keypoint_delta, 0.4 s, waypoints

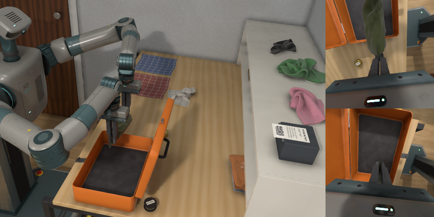R -155 891 1031, 0 100 0, -98 0 18, 8. L -116 884 1233, 0 100 0, -98 0 18, 5. Base. Camera 1068, 4 57 82, 100 -6 0

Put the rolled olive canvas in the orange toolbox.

R500500500496499502504499500 L500500501505500498495499500 B500493500
